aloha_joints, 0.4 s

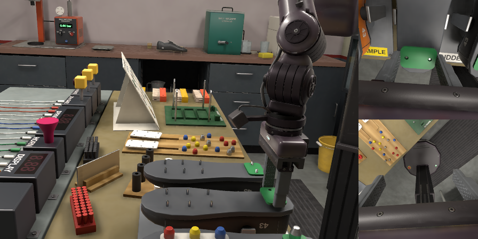R joints 148 11 -101 98 -84 56 174, 376 24 590, 0 0 -100, 0 -100 0, 110. L joints 8 110 -121 86 23 23 128, -53 676 157, 0 0 -100, 63 -77 0, 57. Torso joints 938. Base. Camera -238 1269 487, 54 -78 -32, -81 -58 5
[0.142, 1.913, -2.107, 1.496, 0.408, 0.397, 2.240, 0.52, 2.578, 0.198, -1.766, 1.704, -1.460, 0.969, 3.037, 1.00, 0.938, 0.000, 0.000, 0.000]

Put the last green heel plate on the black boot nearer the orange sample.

[0.152, 1.882, -2.121, 1.474, 0.415, 0.386, 2.251, 0.47, 2.578, 0.197, -1.766, 1.704, -1.460, 0.970, 3.037, 1.00, 0.938, 0.000, 0.000, 0.000]
